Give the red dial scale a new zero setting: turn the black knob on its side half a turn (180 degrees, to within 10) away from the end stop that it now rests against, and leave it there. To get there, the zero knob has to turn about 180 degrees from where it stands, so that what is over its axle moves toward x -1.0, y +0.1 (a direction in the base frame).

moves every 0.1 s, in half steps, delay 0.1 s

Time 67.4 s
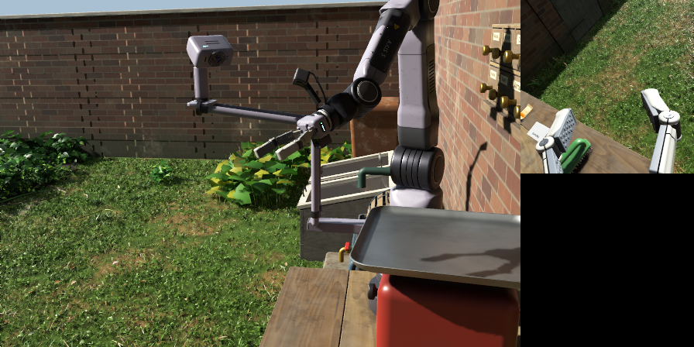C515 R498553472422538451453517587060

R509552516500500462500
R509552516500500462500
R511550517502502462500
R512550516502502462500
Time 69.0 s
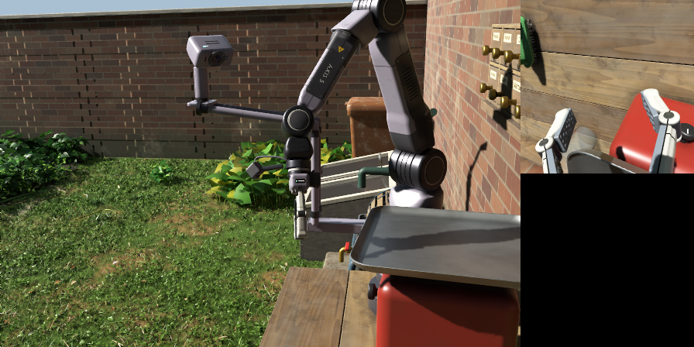C515 R511592486502592460501540592060

R516534513507504463500
R517532514507504463500
R517532514507504463500
R517532514508504464500
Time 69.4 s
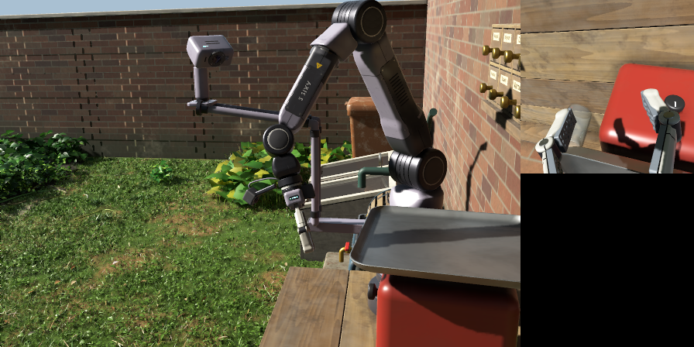C515 R515600489527589464515533593060

R517530514508504464500
R518530512507504463500
R517530514507504463500
R517528514508504464500
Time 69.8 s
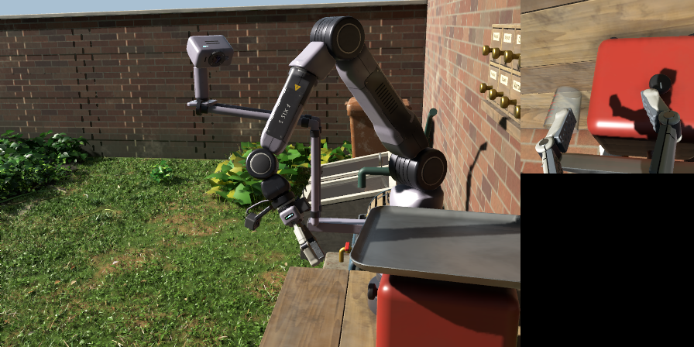C515 R518606492548582467524523594060

R517528514508504464500
R518528512507504463500
R518528512507504463500
R518526512508504464500
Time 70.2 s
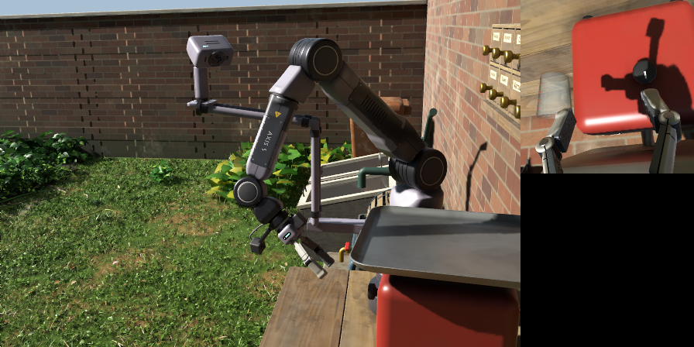C515 R522613495570565470533508594060

R518526512508504464500
R520526513508504464500
R518526512507504463500
R518526512507504463500
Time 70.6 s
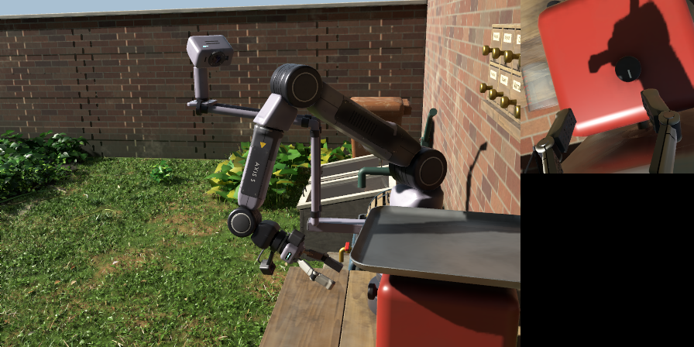C515 R527619498585544471536493593060

R520526513508504464500
R518524512508504464500
R519522510507504465500
R518522510506504469500
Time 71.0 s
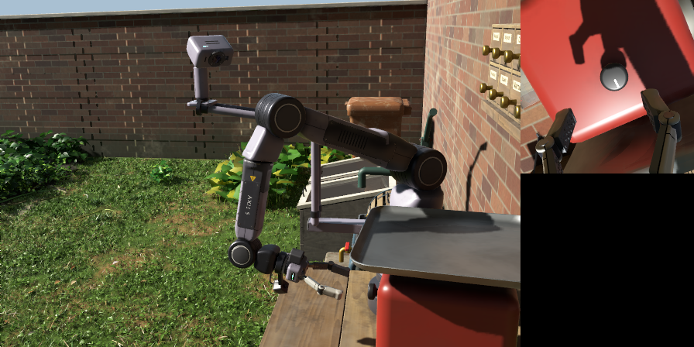C515 R531624501593521470534478591060

R514518508505504473500
R513514505505502478500
R510512503504502484500
R505508503504502489500
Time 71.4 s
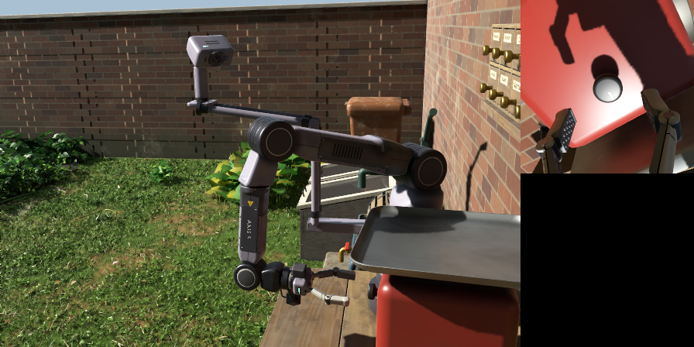C515 R534628502595504468531468589060

R504504502501500494500
hold
hold
hold
R508500498
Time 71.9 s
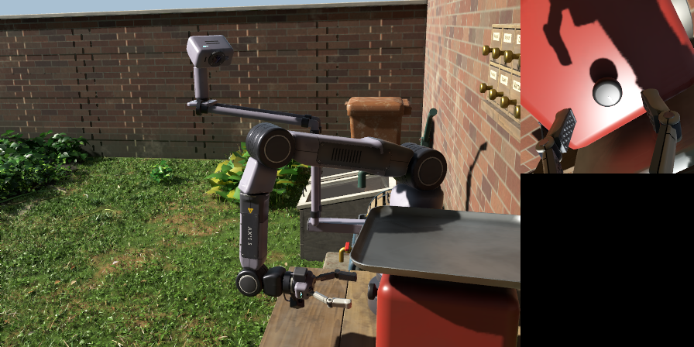C515 R534629502595500468530466589060

R517498493500500500497
R526498489
R531498489500500500494
R529498488
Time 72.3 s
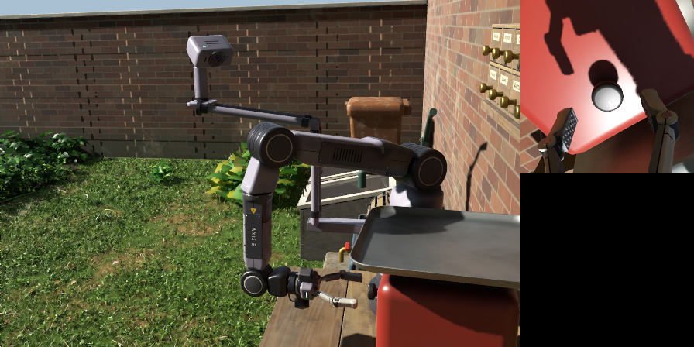C515 R538629501595500468530466589057

R526498489500500500495
R520500493
R514500496
hold
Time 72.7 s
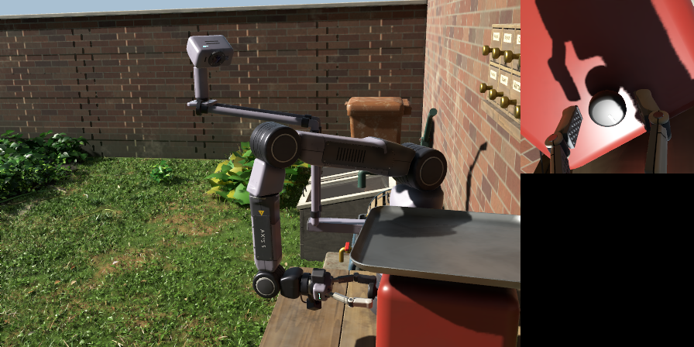C515 R544628499595500468530466589049

hold
R500500500500500500471
hold
hold
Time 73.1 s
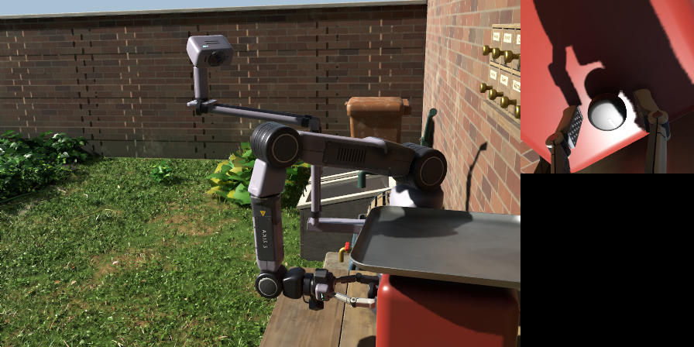C515 R544628499595500468530466589046

hold
R502500501
hold
hold
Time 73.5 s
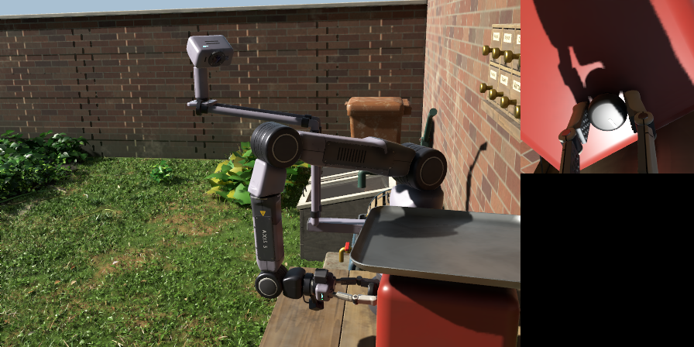C515 R544628498595500468530466589031

hold
R502500501481500506500
R502500501459500512500
R502500501439500519500
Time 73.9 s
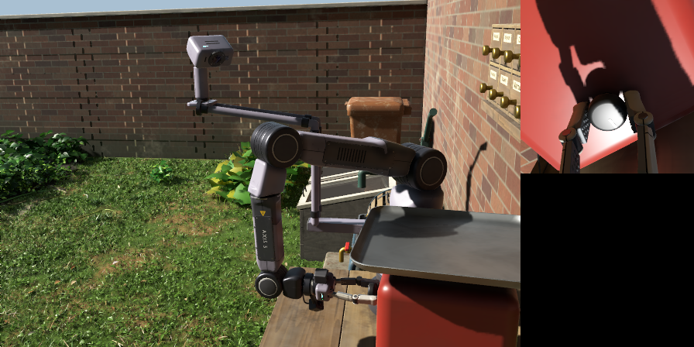C515 R544628498595500468531471591031

R502500501425500525500
R502500501411500529500
R502500501402500533500
R502500501398500533500
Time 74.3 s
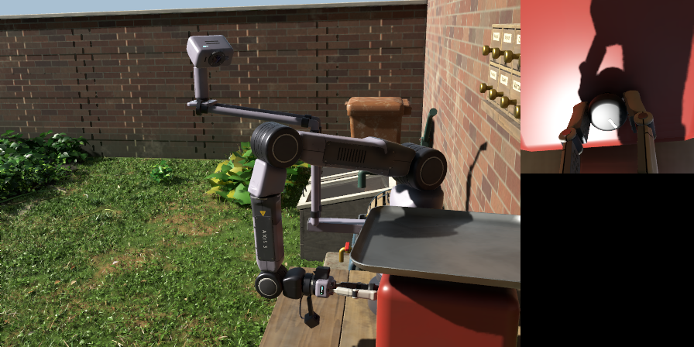C515 R544628498595500468531527591031

R502500501398500533500
R502500501398500533500
R501500503398500533500
R503500504396500532500
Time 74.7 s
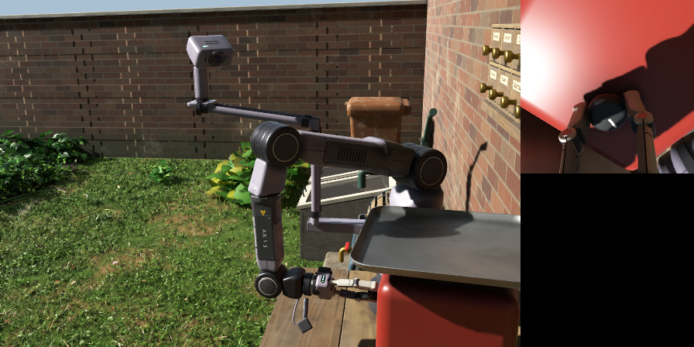C515 R544628498595501468517583553031

R503502504396500532500
R503502504396498532500
R503502504399498531500
R501502503406498531500
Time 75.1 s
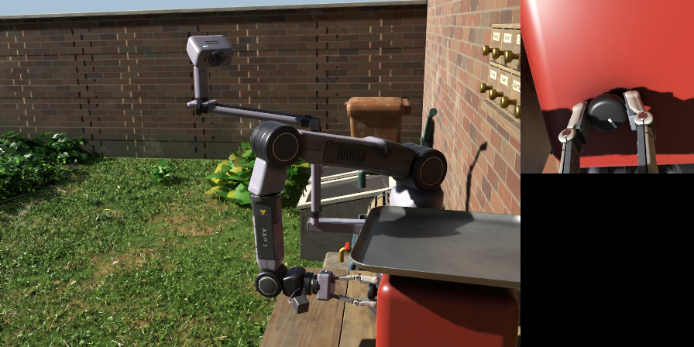C515 R544628498595501467489595470031

R501502503415498527500
R501502503429498523500
R501504503445498518500
R501504503459498512500
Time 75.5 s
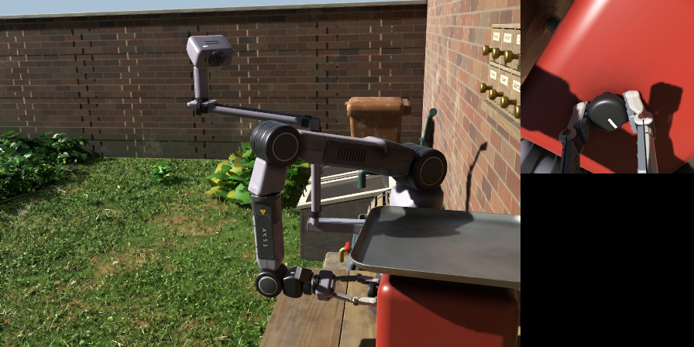C515 R544628498594500467472555422031

R502504501472498510500
R502504501485498506500
hold
hold
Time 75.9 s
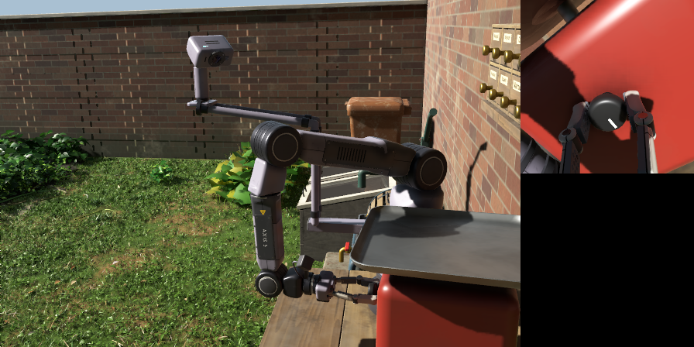C515 R544628498594500467469535412031

R502504501500498500513
hold
hold
R500500500
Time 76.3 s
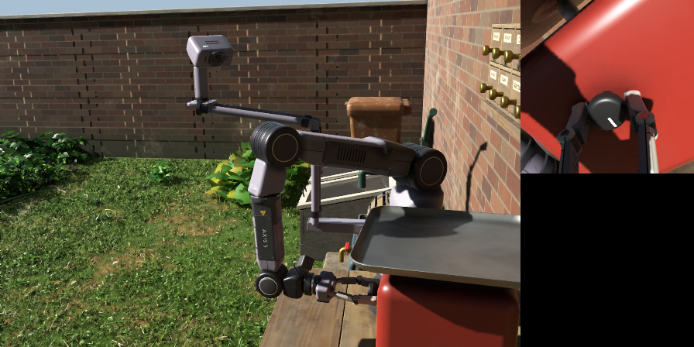C515 R545628498595500467469535411036

hold
hold
R497500501500500500540
R492500502500500500540
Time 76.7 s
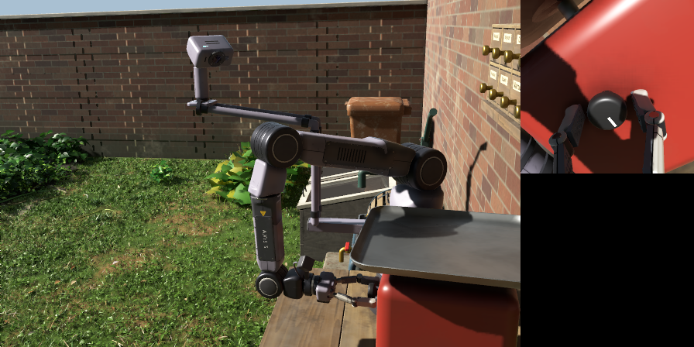C515 R545628498595500468470535411044

R485500506500500500540
R476498510499500502540
R467498511501500503537
R457496513502500505500
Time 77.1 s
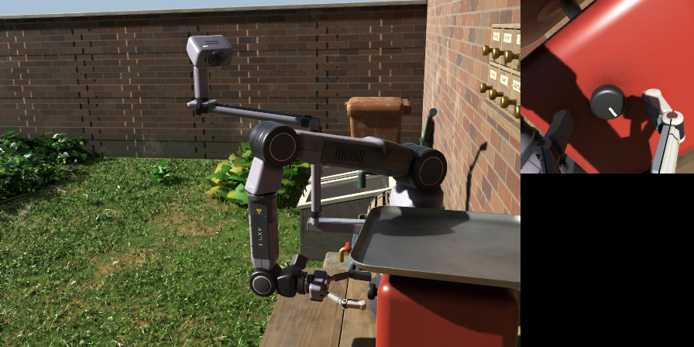C515 R540628500595501468469534411067

R448492515502500508500
R446488516504500509500
R448488517505500512500
R455488516504500514500
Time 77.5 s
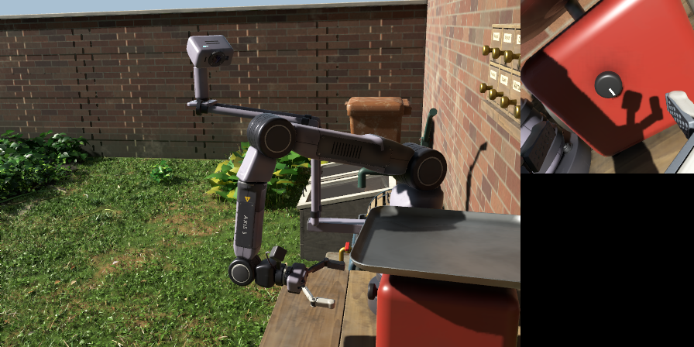C515 R529626504594507468467535412092

R461488513502500513500
R472490510504500509500
R481492506503500506500
hold
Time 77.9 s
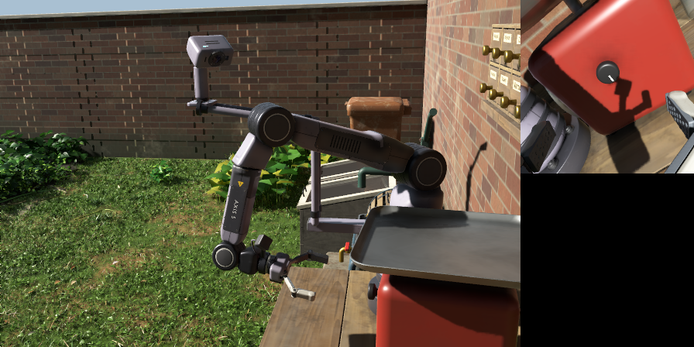C515 R522624506593516468464534413092

R497500501
hold
hold
hold
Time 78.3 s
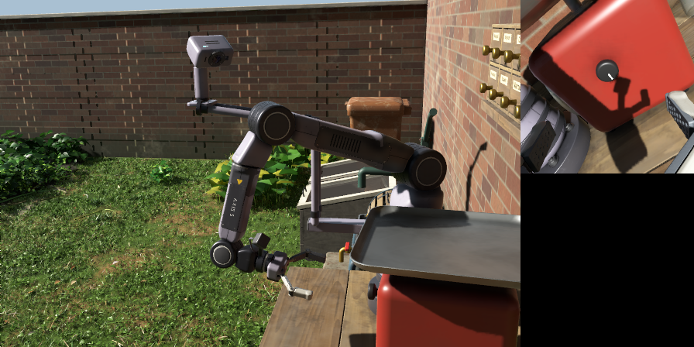C515 R521624507593517468464534413092

hold
hold
hold
hold
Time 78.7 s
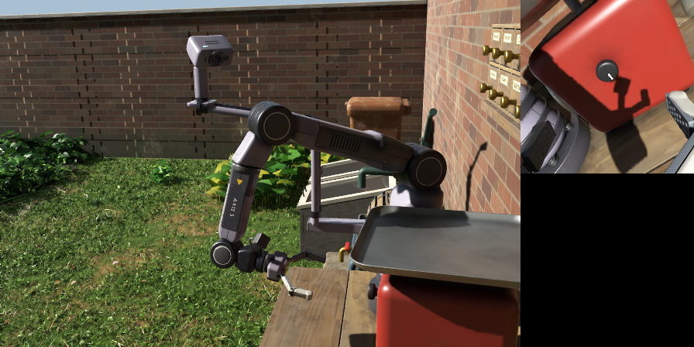C515 R521624507593517468464534413092

done
